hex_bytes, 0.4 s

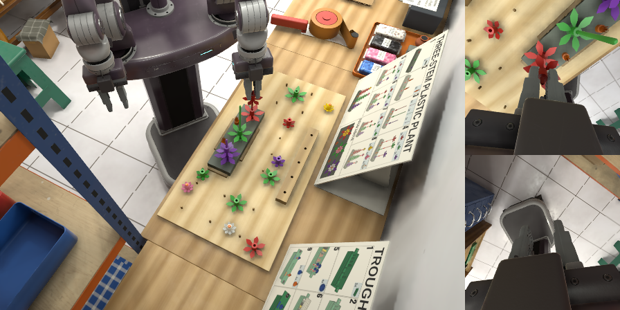R -317 738 588, 4 99 -14, -97 0 -26, 32. L 46 734 618, 4 99 -14, -98 1 -20, 13. Camera 873, -1 87 50, 100 1 0

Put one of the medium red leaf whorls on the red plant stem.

8067FF803800800800AA27C08029CE8027EB800A93
